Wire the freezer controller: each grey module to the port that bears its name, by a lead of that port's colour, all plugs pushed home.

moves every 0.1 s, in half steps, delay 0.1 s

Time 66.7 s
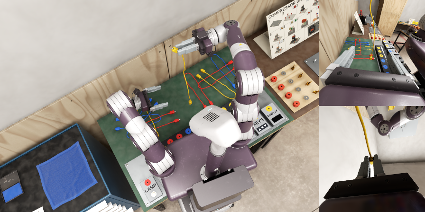C567 R492734405406499465535500406015e555719358 L470822398592521534534500406094e434748356

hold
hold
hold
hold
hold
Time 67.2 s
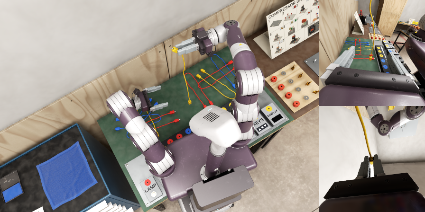C567 R492734405406499465535500406015e555719358 L470822398592521534534500406094e434748356

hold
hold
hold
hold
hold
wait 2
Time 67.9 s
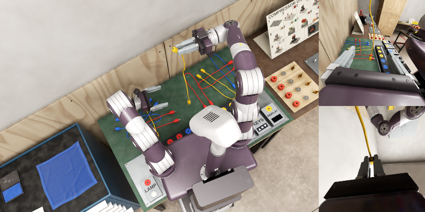C567 R492734405406499465535500406015e555719358 L470822398592521534534500406094e434748356

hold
L513516500
L529536503499500503500
L545556508
L556568511498500505500
L560578511498500505500
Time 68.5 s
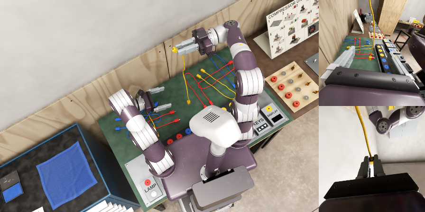C567 R492734405406499465535500406015e555719358 L475829400592522533534500406094e435752360

Re500502500 L562578510498500505500e536558533
Re501502502 L566574512498500505500e547562520
Re500500500 L568566516498498505500e555556514
Re501500502 L574554519e559550516
Re498500501 L576544523499498503460e560542518
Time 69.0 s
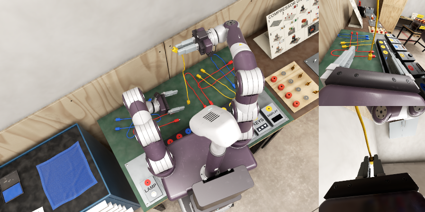C567 R492733405406499465535500406015e555719358 L492849404591526532534500406094e445767369

L561530520501500502460
L539518513501500502460
L518508504
L504500500500498500500
hold
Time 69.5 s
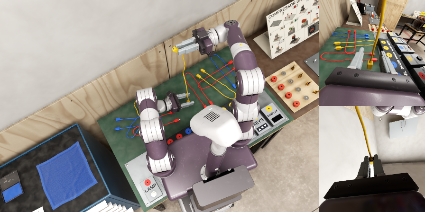C567 R492734405406499465535500406015e555719358 L506857408591527532534500406046e456774372

hold
hold
L494514497493500520490
L487528493485500540500
L485530490484500545500
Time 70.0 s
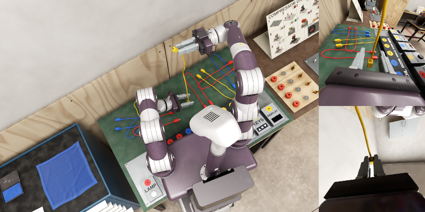C567 R492734405406499465535500406015e555719358 L504859408587537532534500406036e456773372

L486524491485502540500
L491512496493500524500
L496504497497500511500
hold
hold
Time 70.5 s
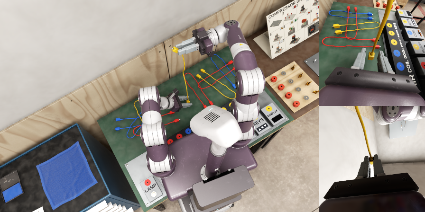C567 R492734405406499465535500406015e555719358 L502863407576559528534500406036e460764369

hold
hold
L501498497502500499464
hold
L499498498500500500500
hold
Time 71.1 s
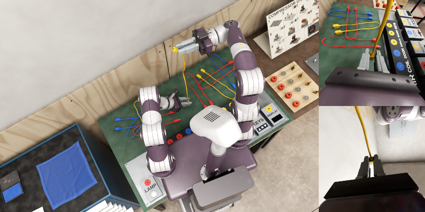C567 R492734405406499465535500406015e555719358 L502863407576558528534500406015e461764369

hold
hold
hold
R501500497 L501488497
R504506498495502498500 L500476500
R512524496480506497500 L499470503499504498500
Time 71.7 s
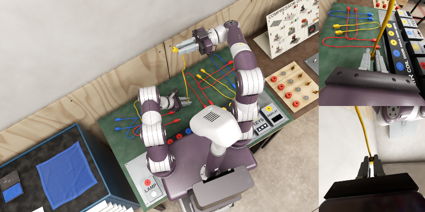C567 R492734405406499466534498406015e555719358 L502861407576559528534500406015e461762368

R523546497463510495500 L498472505501510497500
R535572497444512494500 L496484509501514497500
R543590500432516491500 L494494514501516497500
R546600500425518491500 L494500514501516497500
R546602498425518491500 L493500513503516496500
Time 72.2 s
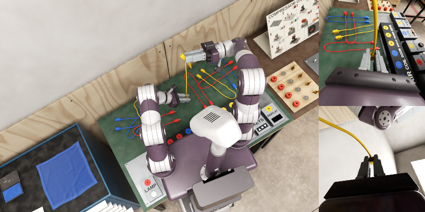C567 R502754405402490482521450416015e557720360 L501857410580557518523499403015e459762370

R548606497423520492500 L493500513503516496500
R548606497423520492500 L493500513501516497500
R546606498423520492500 L493500513501516497500
R546608498423522492500 L491500514502518499500
R546606496425520492500 L493500513500518500500
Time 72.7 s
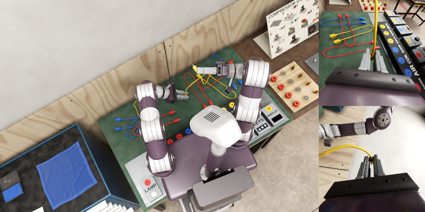C567 R513779405401491505506408460015e562724368 L499858414583555508509500400015e457766374

R546600496431520494500 L492502511499516498500
R534578495447516494500 L495502507499512498500
R520550496465510494500 L496500505502506499500
R509524495482504496500
R503506496
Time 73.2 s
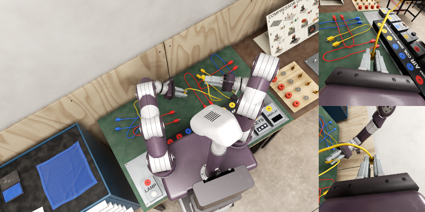C567 R522799405402502521500400508015e573731378 L498858417584555499498500400015e456771378

L498498496500500500500
L499498498
hold
hold
hold
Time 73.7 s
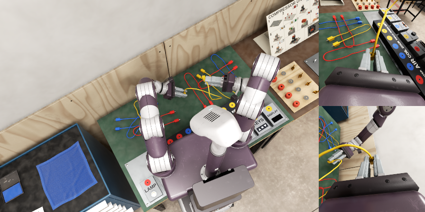C567 R522799405402502521500400508015e573731378 L498858417584555499498500400015e456771378

B499499499
B494492494
B485481487
B475469479
R517498493 B467461472
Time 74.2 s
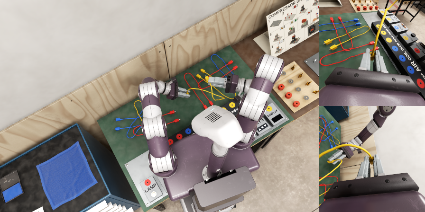C567 R529799403403503524499400508015e579731376 L505859415584554496496500400015e461771377

B463456468
B462454467
B464456469
B468462472
B475470478
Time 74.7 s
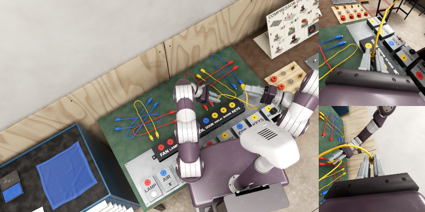C567 R570799389406502535501400508015e613731358 L547858404583555487484500401015e496771373

B484480486
B493492494
hold
hold
hold
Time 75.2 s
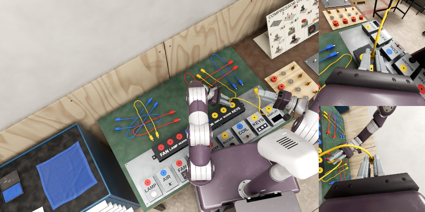C567 R579799385407502538501400508015e625731350 L557858401582554484481500402015e509771370

hold
hold
hold
hold
hold
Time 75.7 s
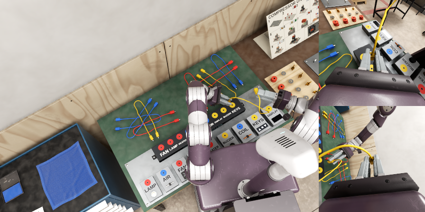C567 R580799384408502538501400508015e626731350 L558858400582555484481500402015e510771369

hold
hold
R503502496498500501500
R509520495485506501500 L498498501500504500500
R519546492468512504500 L496498505500508500500
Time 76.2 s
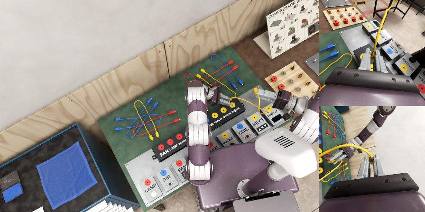C567 R580800384408502538502400509015e626731350 L558858401582555484481500402015e510771369

R530574488450516504500 L494500510500512500500
R540596485435520506500 L493502513500516500500
R544608485429524507500 L492502515500516500500
R546612484429526507500 L491502516500516500500
R543614483429526507500 L489504517502516499500
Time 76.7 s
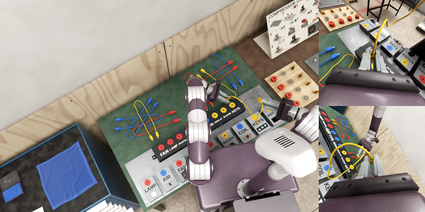C567 R590823382415519548514418556015e640741354 L556859404579555473469499405015e510776373

R542614484427526508500 L487508518502516499500
R543614486426528506500 L487512518501514502500
R541612487428528505500 L488514520501512502500
R536610487430530506500 L487520518503512501500
R533602489437528505500 L488524516504512503500
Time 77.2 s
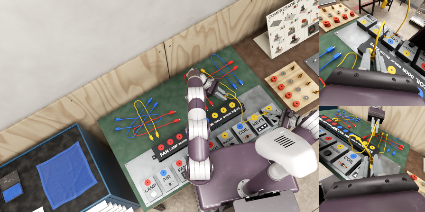C567 R601853378424545547537470588015e655758357 L553862410575556463456500410015e510786377

R525578491452522503500 L492522511502510504500
R516550496467514502500 L494516506501506502500
R507522496484506500500 L496508500
hold
R498498496
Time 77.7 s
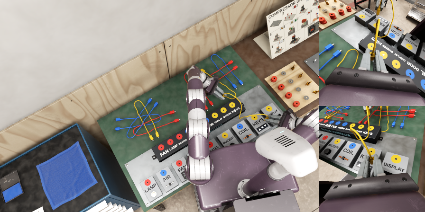C567 R606869377429557541550500587015e658768361 L551867412571557459450500413015e510795379

hold
hold
hold
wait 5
R496498497
hold
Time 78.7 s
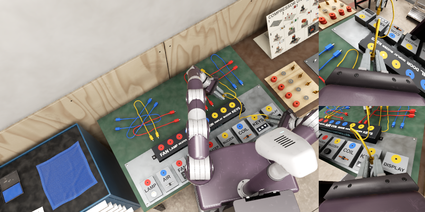C567 R606868377429557541549500587015e658768361 L552867412571557459451500413015e510795379

hold
hold
R479502507 L519502485
R458504518 L540506474
R445504525 L553508467499500498500
R445504525 L553508467
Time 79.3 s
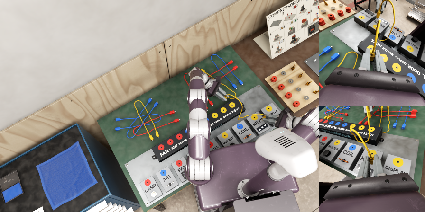C567 R600869380429557540549500587015e652769369 L557868409571557459451500413015e514793378

R458508518 L539510472499500498500
R473510510 L525512482
R488510502 L509512491
R496510500 L503510496
R499510498 L499510498
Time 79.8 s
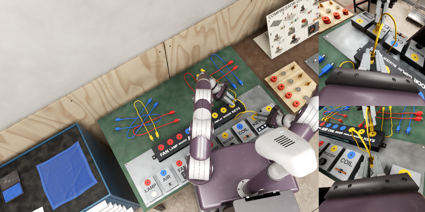C567 R593872384429557541549500587015e646773375 L565871404572556459450500413015e518793377

R499510498 L499510498
R497510499 L498508496
R496510500 L498508496
L498508496
R496508500
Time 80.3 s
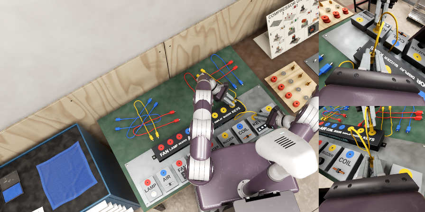C567 R593874384428556541550499587015e647775375 L565873404572556459451501413015e518795377

hold
hold
R496510500 L498510496
R496514500 L500514496
R494518501 L498518496
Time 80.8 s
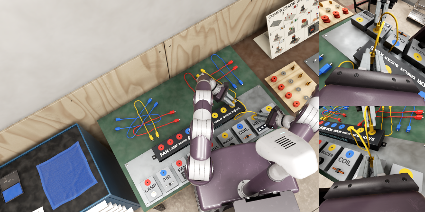C567 R593874384429557541550500587015e647775375 L565873404572556459451500413015e518796377

R492520502 L498522496
R494520501 L500520496
R496520500 L502514495
hold
R494520501 L500514496
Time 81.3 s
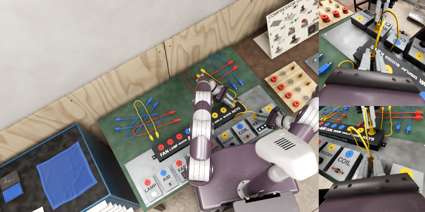C567 R593875384428555542550499587015e648777375 L565875404573556459451501413015e518797377

hold
hold
R498510501 L497506495
R501500502 L495498491
R501498502 L495496491
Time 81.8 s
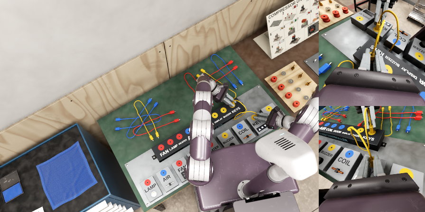C567 R593875384428555542550500587015e647777375 L565875404573556460451501413015e518797377

hold
R502498499
L493496492498502501500
hold
hold
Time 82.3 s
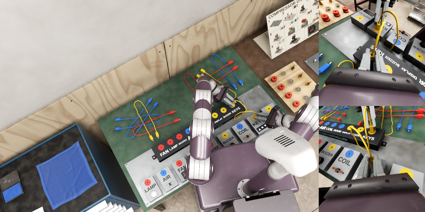C567 R593875384428557540549501587015e647775375 L565875404572556460451501413015e518795377

L494498494
R499500498500502500515 L497500495500500500515
L498500496
hold
hold
R501498497 L496498500
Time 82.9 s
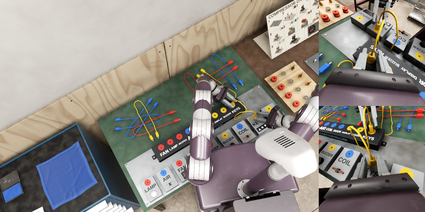C567 R593875384428557540550501587030e647776375 L565875404573556460451501413030e518796377

R516486487 L480486506
R533470477 L463470515
R547450470 L450450525
R549432469502496499506 L445432529500500500540
R532410480511480494500 L456414524500496496540
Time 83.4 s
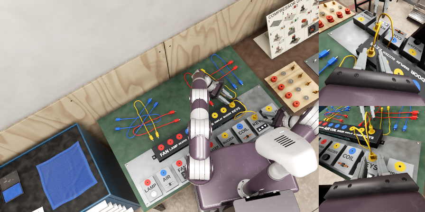C567 R602865379428557541549500587031e654764364 L556865410573556460451501413030e512791378

R507398496520464491500 L472404515497492490540
R480398518534444486500 L481408508496488484535
R457408539544430481500 L487424505495488482500
R438426563551426477500 L488444502494488485500
R426444578553428476500 L486460503493488488500
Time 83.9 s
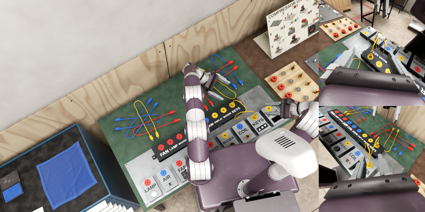C567 R597842386422559521500467594036e634740361 L551844412582546466460503408094e506779375

R419462587552434479500 L481472503494488489500
R415476591550438480500 L479480502495490491500
R413490592548444479500 L479486502498490492500
R412500593546448480500 L477490503499490494500
R409506592547450482500 L475492504497490495500
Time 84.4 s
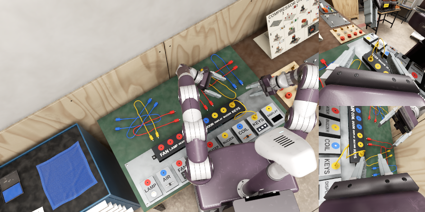C567 R575838410428569506446439558036e612739370 L546839414588538473470503405094e501777374

R408512591545452482500 L476492506497490495500
R407520589545452482500 L478494505497490495500
R408528586545452482500 L478494505499490494500
R410538585547450482500 L476494506499490494500
R412548581546450480500 L476496506499490494500
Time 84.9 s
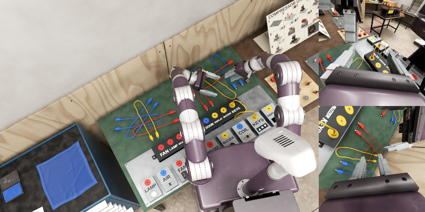C567 R555843431437577504423437508036e598747379 L540838416592534480478502402094e497777373

R414558576548448479500 L477496508496490493500
R416566572548448479500 L477496508496488493500
R420578566550448480500 L477496508499488494500
R422588558553448480500 L477496508499488494500
R426594549559448482500 L476496511498488492500
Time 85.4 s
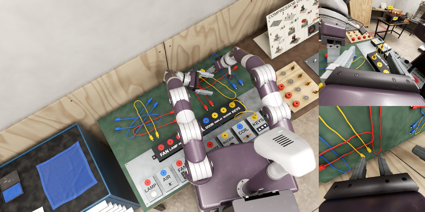C567 R531864453450586512426466442036e579775390 L533837419596527490490501401094e491778372

R435594540559452484500 L478496510498488492500
R451578527552464488500 L481496508499488494500
R467552515539476493500 L490496503
R485524506521488498500 L496496500499496498500
R497508499509496500500
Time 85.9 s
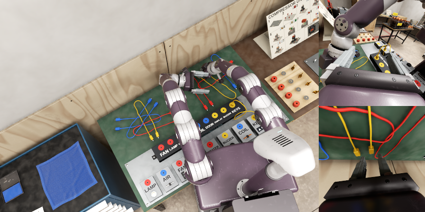C567 R520881459453583529445498416036e571791391 L529837421597523498497500400094e488780372

hold
hold
hold
hold
R501498497
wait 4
R504498495 L504498498
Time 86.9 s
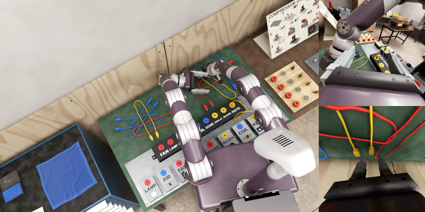C567 R520881460452582531445500416036e570792390 L528837421597522498498500400094e487780372

L505498497
hold
hold
hold
R506504494
R507510492
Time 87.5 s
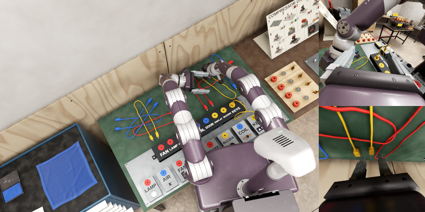C567 R520881459452582531446500416036e571791390 L529837421597522498498500400094e488780372

R507516492501500502500
R504520495
R501518497
R501514497
R501512497
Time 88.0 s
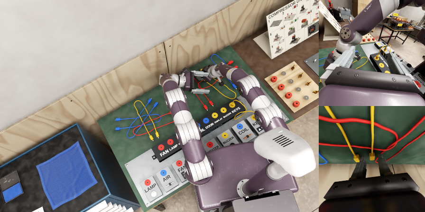C567 R521886459452582531445500416036e571795391 L529837421597522498498500400094e488780372

R503512496
R503510496
R503510496
hold
hold
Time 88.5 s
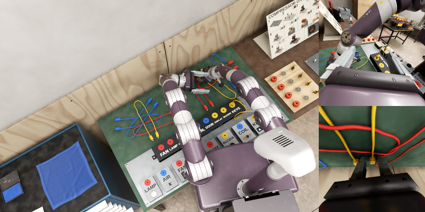C567 R521889458452582531445500416036e571798391 L529837421597522498498500400094e488780372

hold
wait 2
R498498501
R495496503
R494498501
R499502498
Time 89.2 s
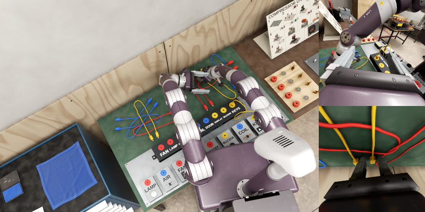C567 R520889459452582531445500416036e571799391 L529837421597522498498500400094e488780372

hold
hold
hold
R503502496500500500464
hold
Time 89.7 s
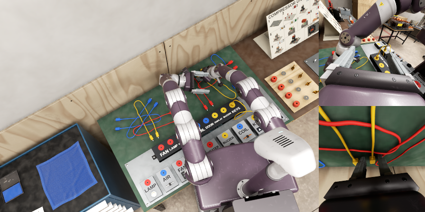C567 R520889459452582531445500416036e570799391 L529837421597522498498500400094e488780372

hold
hold
R501498497
R501486497
R503466496
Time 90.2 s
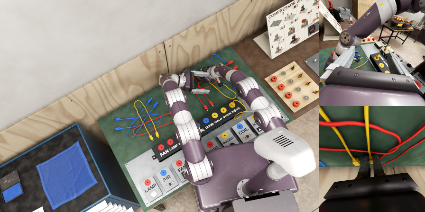C567 R520889459452582531445500416015e570799391 L529837421597522498498500400094e488780372

R507436492496496505500 L500494500
R511410487492494507500 L498490501500502500500
R517390486488490511500 L499486503500504500500
R520382482488488516500 L498484505
R524378480488486520500 L499482510500502500500
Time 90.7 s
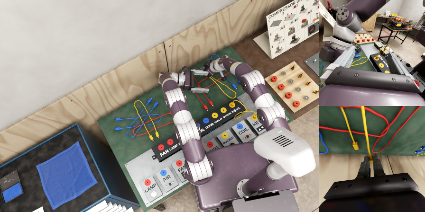C567 R522869457445580524450492414015e574784391 L528835422597522496496499400094e488780372

R524376478492486523500 L499482512500502500500
R526374477494484523500 L502482512
R528374476498482526500 L503484514
R530376475500480530500 L504484516
R528374476503482530500 L505484518
